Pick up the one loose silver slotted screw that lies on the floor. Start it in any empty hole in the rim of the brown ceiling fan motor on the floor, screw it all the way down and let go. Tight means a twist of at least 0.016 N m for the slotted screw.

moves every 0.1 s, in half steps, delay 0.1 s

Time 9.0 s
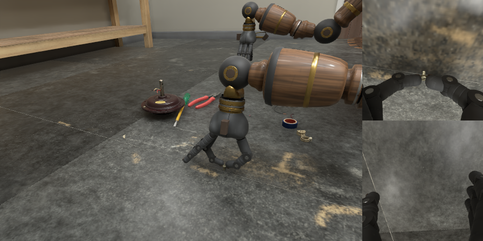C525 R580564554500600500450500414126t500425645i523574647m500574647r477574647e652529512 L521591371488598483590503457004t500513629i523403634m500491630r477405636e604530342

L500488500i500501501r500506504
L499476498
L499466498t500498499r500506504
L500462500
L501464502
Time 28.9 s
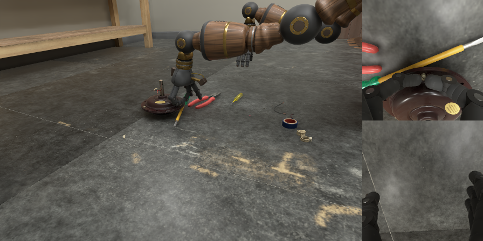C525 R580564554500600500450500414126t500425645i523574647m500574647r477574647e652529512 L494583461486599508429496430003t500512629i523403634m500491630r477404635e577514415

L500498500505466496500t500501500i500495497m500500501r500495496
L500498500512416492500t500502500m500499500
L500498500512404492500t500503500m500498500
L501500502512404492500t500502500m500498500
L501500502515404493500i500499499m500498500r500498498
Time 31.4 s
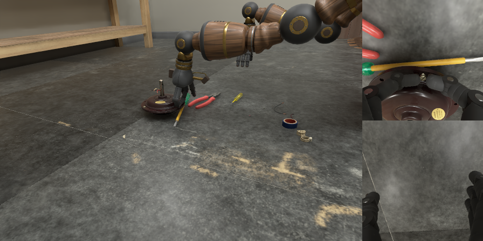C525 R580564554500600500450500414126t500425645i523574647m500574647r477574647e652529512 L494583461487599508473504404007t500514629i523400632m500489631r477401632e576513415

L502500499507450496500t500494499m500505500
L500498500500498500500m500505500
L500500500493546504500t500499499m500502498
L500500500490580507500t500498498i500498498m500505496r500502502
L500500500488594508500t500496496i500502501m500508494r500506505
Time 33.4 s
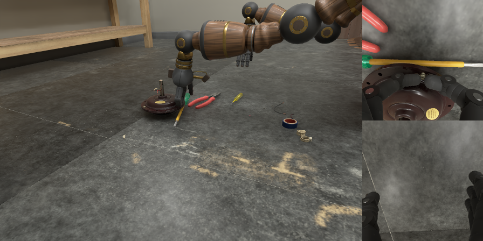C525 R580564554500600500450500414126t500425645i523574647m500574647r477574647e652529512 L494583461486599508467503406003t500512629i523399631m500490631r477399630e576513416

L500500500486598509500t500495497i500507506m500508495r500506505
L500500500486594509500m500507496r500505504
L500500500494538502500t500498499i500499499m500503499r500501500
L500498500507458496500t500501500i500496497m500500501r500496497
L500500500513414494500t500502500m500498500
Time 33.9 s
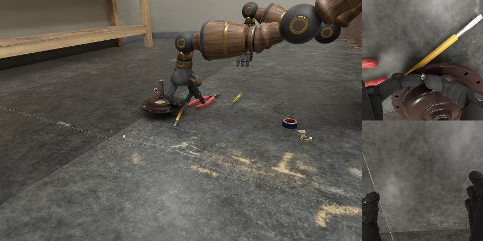C525 R580564554500600500450500414126t500425645i523574647m500574647r477574647e652529512 L494583461486599508416493446003t500512629i523407637m500491630r477405635e576513416

L500500500512404492500
L500498500512404492500
L501498502514404491500i500498498m500498500r500499499
L501500502511424494500t500494499i500495495m500505500r500497497
L500498500504468499500t500494500m500505501
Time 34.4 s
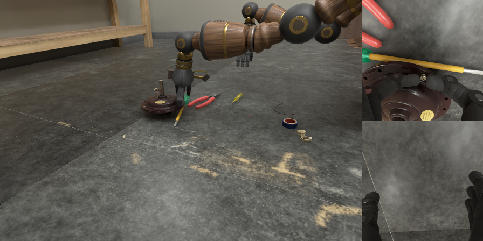C525 R580564554500600500450500414126t500425645i523574647m500574647r477574647e652529512 L494583461487599508496507400007t500514629i523403634m500488630r477400631e576513416

L500498500498518501500m500505500
L500500500493562504500t500499499m500502499
L500502500488590508500t500497497i500497497m500505496r500502502
L500502500486598509500t500496496i500501500m500508494r500505504
L500500500486598509500t500495496i500503503r500506505
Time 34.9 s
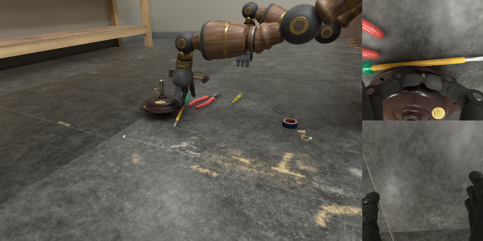C525 R580564554500600500450500414126t500425645i523574647m500574647r477574647e652529512 L494583461486599508455501411003t500512630i523403634m500491631r477399630e577513415

L500500500486598509500i500504503r500506505
L497498499491560505500t500497498i500501500m500505498r500502501
L498498501503482497500t500499500i500498498m500501500r500497498
L498498501511424494500t500501500m500499500r500496497
L500500500513404494500t500503500i500497498m500497500
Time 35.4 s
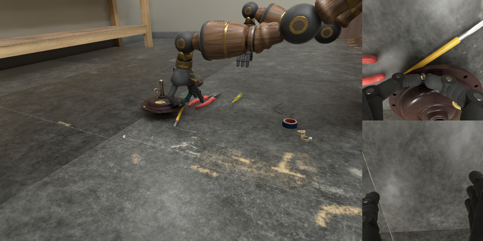C525 R580564554500600500450500414126t500425645i523574647m500574647r477574647e652529512 L494583461487599508426496432003t500512630i523406636m500491631r477402633e576513415

L500500500514402491500r500499499
L500498500514402491500t500502500i500497498r500499499
L500498500512414492500t500494499i500493494m500505500r500497497
L503500501507454496500m500505500
L500498500500502500500m500505500
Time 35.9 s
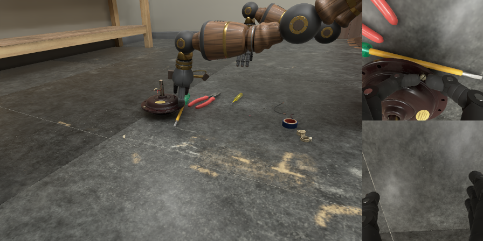C525 R580564554500600500450500414126t500425645i523574647m500574647r477574647e652529512 L494583461487599508502508400004t500512629i523400632m500490631r477399630e576513416

L500500500493550504500t500499498m500502498r500499500
L500500500488584508500t500497497i500502502m500505496r500502502
L500500500486596509500t500495496i500506505m500508494r500505505
L500500500486598509500m500509495r500506505
L500498500488598508500i500506505r500506505
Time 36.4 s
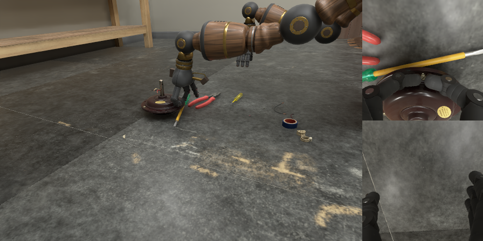C525 R580564554500600500450500414126t500425645i523574647m500574647r477574647e652529512 L494583461486599508444499417003t500512630i523401632m500491631r477400632e577513415

L498498501489578506500t500496498m500506497r500503502
L498498501498506501500t500499499i500499499m500502499r500498499
L498498501509436495500t500501500i500497497m500499500r500496497
L500500500512406492500t500503500m500497500
L500500500514402491500
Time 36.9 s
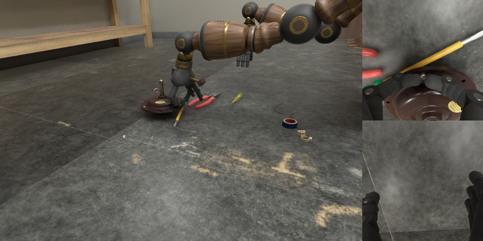C525 R580564554500600500450500414126t500425645i523574647m500574647r477574647e652529512 L494583461486599508436497423004t500512630i523403633m500490631r477401632e576513415

L501500502515404493500t500502500i500498498r500499499
L500498500512406492500i500497498r500498498
L500498500509436495500t500500499i500497498
L500498500504476499500i500498498r500497497
Lr500496496
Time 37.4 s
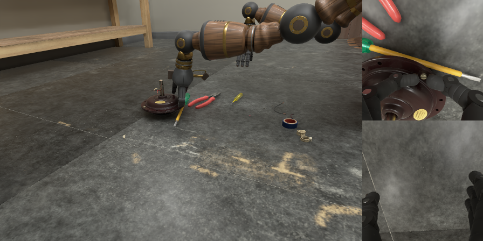C525 R580564554500600500450500414126t500425645i523574647m500574647r477574647e652529512 L494583461486599508506509401009t500514629i523398630m500488631r477401632e576513416

Li500499499
Lt500498500m500503500r500497497
L500500500498504501500t500495500m500505500
L500500500498512501500m500505500
L500498500495542504500t500496500i500498498m500505500
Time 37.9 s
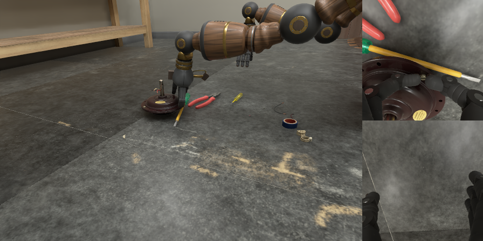C525 R580564554500600500450500414126t500425645i523574647m500574647r477574647e652529512 L494583461486599508504508400004t500512629i523399631m500490631r477401632e576513416

L500500500489576506500t500499499m500503498
L500500500487592506500t500497497i500501500m500506496r500498498
L500502500488596508500t500496496i500504503m500509494r500502502
L499500498486598509500t500495496i500506505r500505504
L499500498486592509500t500496497m500507496
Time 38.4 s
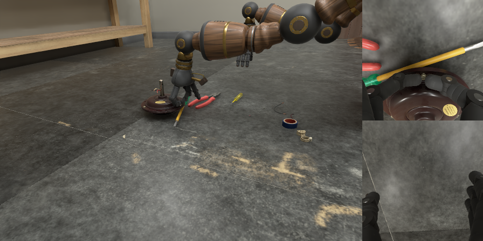C525 R580564554500600500450500414126t500425645i523574647m500574647r477574647e652529512 L494583461487599508433497426003t500512629i523405635m500491631r477403634e576513415

L497500499497530503500t500498499i500498499m500503499r500501500
L498498501507452496500t500501500i500496496m500499500r500497497
L498498501512412492500t500502500m500498500r500497498
L500500500512402492500t500503500m500497500r500499500
L500500500512402492500t500502500i500495496m500497500r500499500
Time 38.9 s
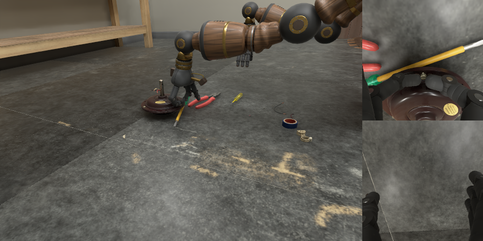C525 R580564554500600500450500414126t500425645i523574647m500574647r477574647e652529512 L494583461487599508439498421005t500513629i523406637m500490631r477403634e576513416

L501498502515404493500i500492494r500496497
L500498500511428494500t500494500i500491492m500505500r500494495
L502500499503474497500m500505500
L500498500497524503500m500505500
L500500500491566505500t500499499m500502499
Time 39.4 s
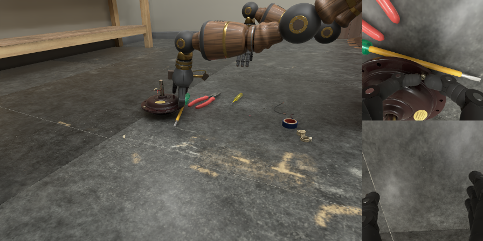C525 R580564554500600500450500414126t500425645i523574647m500574647r477574647e652529512 L494583461487599508503508400003t500512630i523399631m500490631r477399630e576513416

L500500500487590506500t500498497i500501501m500505497r500501500
L500502500486598509500t500496496i500504503m500508495r500504503
L500500500486598509500t500495496i500506505m500509494r500507506
L499500498488596508500i500506505r500506505
L499500498493552504500t500497498i500501501m500504498r500500501
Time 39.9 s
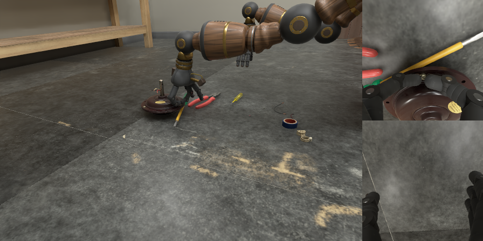C525 R580564554500600500450500414126t500425645i523574647m500574647r477574647e652529512 L494583461486599508424495435003t500512630i523402633m500491631r477405636e576513416

L498500501504474499500t500499500i500496497m500500501r500496497
L500500500510420493500t500502500m500498500
L500500500512404492500t500503500m500497500
L500500500514402491500i500499499
L501498502515404493500t500501500i500499499r500497498
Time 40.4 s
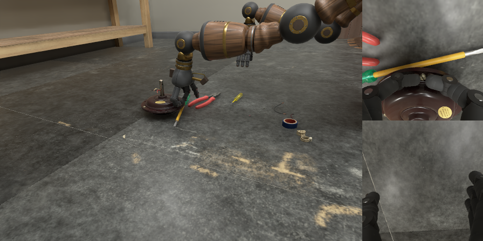C525 R580564554500600500450500414126t500425645i523574647m500574647r477574647e652529512 L494583461487599508458501409007t500514630i523400631m500489631r477403634e576513416

L500498500511418494500t500494499i500498498m500505500r500495495
hold
L500498500500508500500m500505500
L500500500493554504500t500499499m500502499
L500500500487584506500t500497497i500502502m500505496r500497498
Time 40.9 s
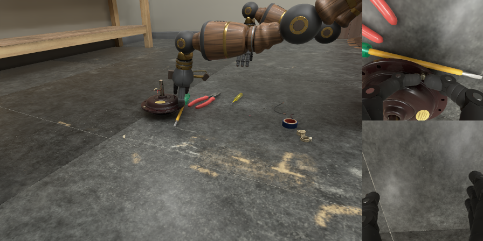C525 R580564554500600500450500414126t500425645i523574647m500574647r477574647e652529512 L494583461486599508492507401003t500512630i523398629m500490632r477402633e576513415

L500500500488596508500i500504504m500506496r500499500
L500500500488598508500t500496497i500506505m500507496r500502501
L500500500486596509500t500495497i500506505r500505504
L498498501489572506500t500497498i500503502m500505497r500502502
L498498501500498500500t500499500i500497498m500501500r500496497
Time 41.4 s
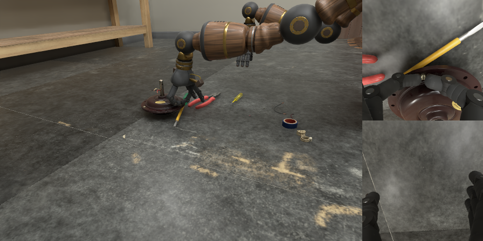C525 R580564554500600500450500414126t500425645i523574647m500574647r477574647e652529512 L494583461486599508418493443003t500512630i523404634m500491631r477406637e577513415

L500500500509432495500t500501500m500499500r500494495
L500500500512406492500t500503500i500497497m500497500
L500500500514402491500
L500498500515404493500t500502500i500499499
L500500500513408494500t500496500i500495496m500504500r500495495
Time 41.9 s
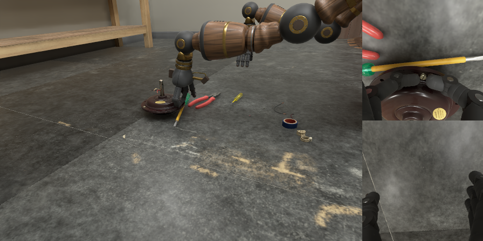C525 R580564554500600500450500414126t500425645i523574647m500574647r477574647e652529512 L494583461486599508471504404008t500514630i523403634m500488631r477402634e576513416

L500500500507446496500t500494500m500505500
L501498502502492499500m500505500
L500498500495540504500t500499499m500502499r500496496
L500500500489580506500t500498497i500501500m500505497r500497497
L500502500485596507500t500497497i500504503m500506496r500499500
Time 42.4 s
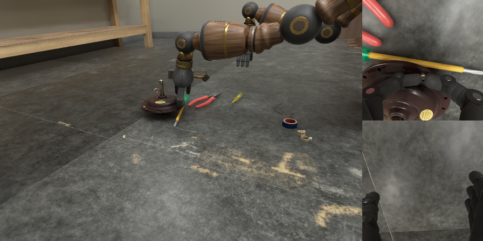C525 R580564554500600500450500414126t500425645i523574647m500574647r477574647e652529512 L494583461486599508481505402003t500512630i523398629m500491632r477402633e577514415

L500500500486596509500t500496497i500506505m500507496r500501501
L499500498486596509500t500495497i500506505r500503502
L499500498487588506500m500506497
L500500500496524501500t500498499i500499499m500502499r500501500
L500500500507446496500t500501500i500496497m500499500r500497498
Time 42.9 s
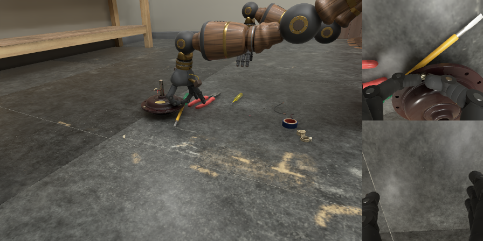C525 R580564554500600500450500414126t500425645i523574647m500574647r477574647e652529512 L494583461487599508415493448003t500512630i523405635m500491631r477405636e576513416

L500500500513410494500t500502500m500498500r500498498
L500500500515404493500t500503500m500497500r500498499
L500498500514404491500t500502500i500499499r500498499
L500498500514404491500t500498499i500497497m500501500r500495496
L501498502509432495500t500494499m500505500r500496496
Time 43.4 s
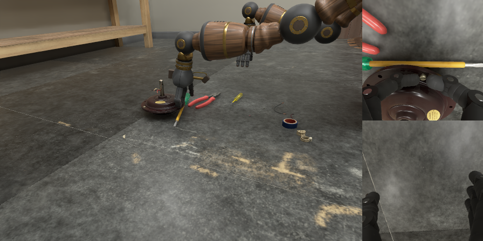C525 R580564554500600500450500414126t500425645i523574647m500574647r477574647e652529512 L494583461487599508483506402008t500514630i523400632m500488631r477401633e576513415

L500500500504478499500
L500498500496528501500t500498500m500505500
L500500500489570506500t500499498m500503497r500498498
L500502500488592508500t500497497i500504503m500506495r500499499
L500502500488598508500t500495496i500506505m500509494r500502502
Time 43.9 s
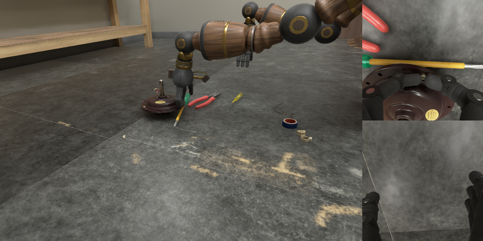C525 R580564554500600500450500414126t500425645i523574647m500574647r477574647e652529512 L494583461486599508469503405003t500512630i523398629m500491631r477402633e576513416

L498500501486598509500i500506505m500508495r500505504
L498498501486596509500i500506504r500505504
L498498501493544504500t500498498i500501501m500504498r500501501
L498498501505466496500t500501500i500496497m500500501r500497498
L498498501513418494500t500502500m500498500
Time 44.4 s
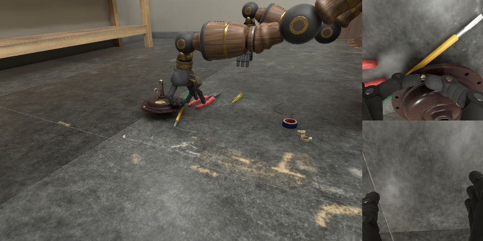C525 R580564554500600500450500414126t500425645i523574647m500574647r477574647e652529512 L494583461487599508419493442004t500512629i523404634m500491630r477406637e577513416

L500498500513404494500t500502500
L502500499512402492500i500499499
L501500502514402491500i500498499m500498500r500496497
L500500500513418494500i500498498r500495496
L500498500507458496500i500498498m500499500r500495496
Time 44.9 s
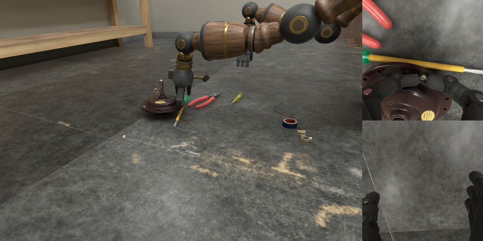C525 R580564554500600500450500414126t500425645i523574647m500574647r477574647e652529512 L494583461486599508495507400008t500514629i523399631m500488631r477403634e576513416

Lr500496496
Lr500497497
L500500500500500500500i500499499r500497497
Lr500497498
hold
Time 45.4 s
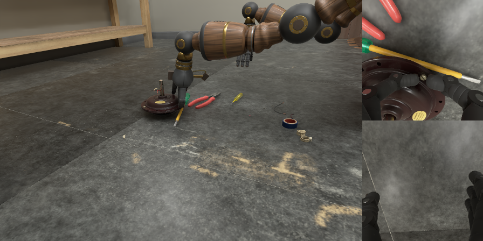C525 R580564554500600500450500414126t500425645i523574647m500574647r477574647e652529512 L494583461487599508506509401008t500514629i523398629m500488631r477401632e576513416

L500500500498502501500t500495500m500505500r500497497
L500500500498506501500
L500498500497524503500t500495500m500505500r500499499
L500498500493560504500t500500499m500501499
L500500500487588506500t500498498i500501501m500504497r500501501
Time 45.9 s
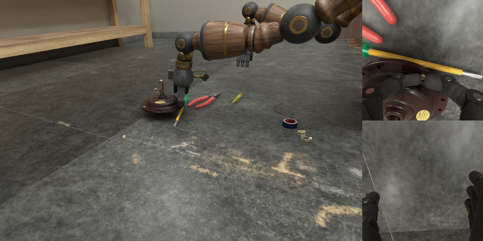C525 R581564554500600500450500414126t500425645i523574647m500574647r477574647e652529512 L494583461486599508491507401003t500512630i523398629m500490632r477398629e576513416

L500500500486596509500t500496497i500503503m500507495r500506505
L500500500488596508500t500495497i500506505m500509495
L499500498488596508500i500506505r500506505
L499500498491566505500t500497498i500502502m500505497r500502501
L500500500500490500500t500499500i500497498m500501500r500498498
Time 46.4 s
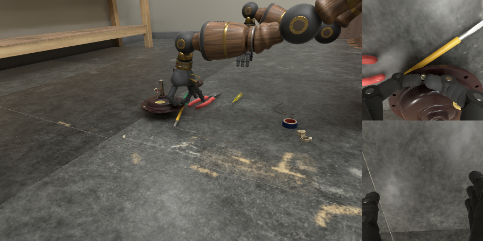C525 R580564554500600500450500414126t500425645i523574647m500574647r477574647e652529512 L494583461487599508417493444003t500512630i523403634m500491630r477404634e576513415

L500500500509428495500t500501500i500496496m500499500r500496497
L500500500512406492500t500503500m500497500
L500500500514404491500
L500498500515404493500t500502500
L500498500513410494500t500495499i500498499m500504500r500497498
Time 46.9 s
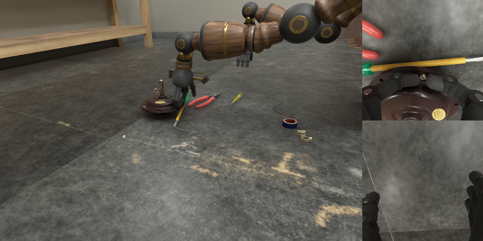C525 R580564554500600500450500414126t500425645i523574647m500574647r477574647e652529512 L494583461486599508472504404008t500514630i523399630m500488630r477400631e576513416

L501498502507450496500t500494499m500505500
L501498502500498500500m500505500
L500500500495546504500t500499499m500501499
L500500500489582506500t500498498i500502502m500504497r500501500
L500500500486594509500t500496496i500506505m500507495r500503503
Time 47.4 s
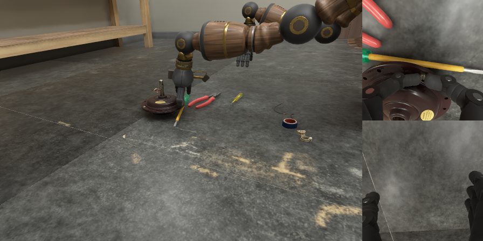C525 R580564554500600500450500414126t500425645i523574647m500574647r477574647e652529512 L494583461486599508479505402004t500512630i523397629m500490631r477399631e576513415

L500500500486596509500t500495497i500506505m500509495r500506505
L500500500485598507500i500506505r500506505
L500500500489584506500t500496498m500506497r500504503
L500500500499514503500t500499499i500499500m500502499r500499499
L500500500507440496500t500501500i500497497m500499500r500496497
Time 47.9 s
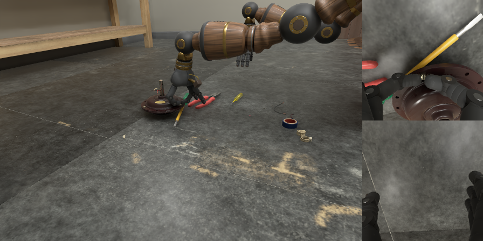C525 R580564554500600500450500414126t500425645i523574647m500574647r477574647e652529512 L494583461487599508415493447003t500512630i523404635m500491630r477407637e576513416

L500500500512410492500t500502500m500497500
L500500500514404491500t500502500i500497497
L500498500515404493500i500497498r500496497
L500498500513404494500t500497499i500492493m500502500r500494495
L500500500509436495500t500494499m500505500
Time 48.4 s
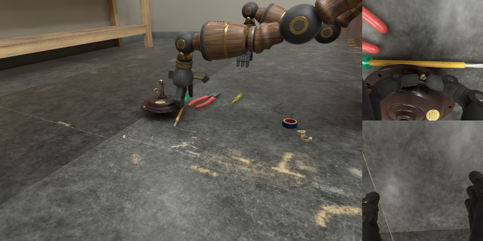C525 R580564554500600500450500414126t500425645i523574647m500574647r477574647e652529512 L494583461486599508485506401008t500514630i523404635m500488630r477402633e577513415

L498498501503482497500
L500498500496532501500t500501500i500498498m500502500
L500500500490574507500t500499498i500501500m500503497
L500500500486594509500t500497497i500505504m500506496r500502502
L500500500486598509500t500495497i500506505m500508495r500506505
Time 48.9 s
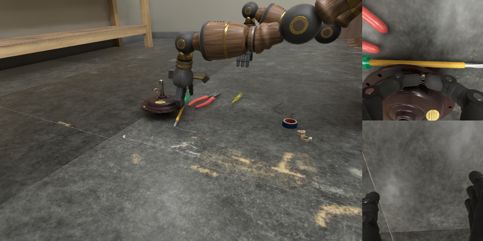C525 R580564554500600500450500414126t500425645i523574647m500574647r477574647e652529512 L494583461486599508467503406003t500512629i523399630m500490631r477398630e576513415

L500498500488598508500i500506505r500508507
L500498500487594506500i500505504m500507496
L500498500494538502500t500498499i500501500m500503499r500499500
L500498500506458498500t500501500i500497497m500499500r500495496
L500500500511414494500t500502500m500498500
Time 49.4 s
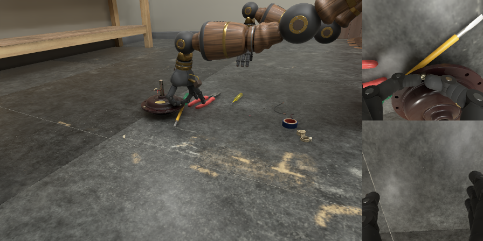C525 R580564554500600500450500414126t500425645i523574647m500574647r477574647e652529512 L494583461487599508419494441003t500512629i523405635m500491630r477404635e576513416

L500500500512404492500m500498500
L500498500514404491500t500502500m500498500
L500498500514404491500i500498499r500498498
L500500500511424494500t500494499i500495497m500505500r500497497
L501500502504468499500m500505500
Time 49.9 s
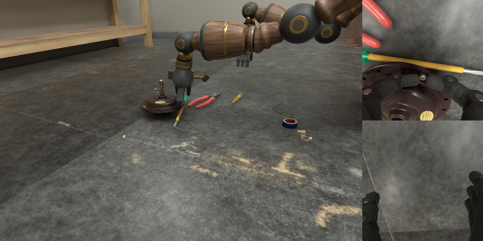C525 R580564554500600500450500414126t500425645i523574647m500574647r477574647e652529512 L494583461487599508496507400007t500514629i523400631m500489630r477400632e576513416

L500500500498518501500m500505500
L500500500491562505500t500499499i500501500m500502498
L500500500488590508500t500497497i500502502m500505496r500499499
L500500500486598509500t500496496i500506505m500509494r500503502
L500500500486598509500t500495496i500506505r500506505
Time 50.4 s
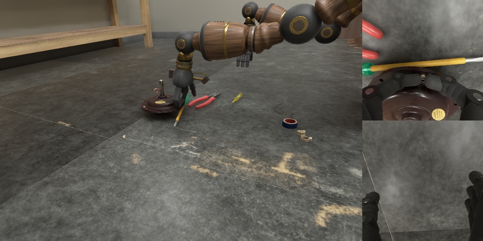C525 R580564554500600500450500414126t500425645i523574647m500574647r477574647e652529512 L494583461486599508455501411004t500512629i523398630m500490631r477401632e576513415

L500500500486598509500i500506505r500506505
L500498500493560504500t500497498i500501501m500505498r500501500
L500498500503482497500t500499500i500497497m500501500r500496497
L498498501510424493500t500501500i500496497m500498500
L500498500512404492500t500502500m500497500r500499499
